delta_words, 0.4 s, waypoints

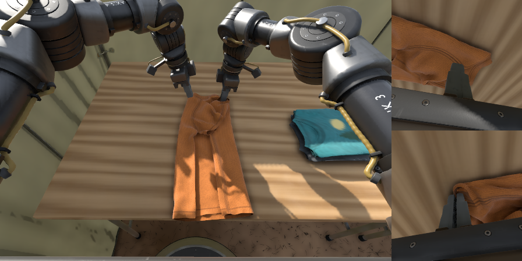R 109 490 548, -10 99 0, -1 0 -100, 3. L -22 435 506, 26 97 -1, 1 1 100, 0. Base. Head 0 52. Camera 1291, 0 79 61, 100 0 0

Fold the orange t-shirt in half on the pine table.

R right 1 tipaway 0 close 3 L right 6 down 6 away 2 tipaway 0 open 1 B500500500 E500499
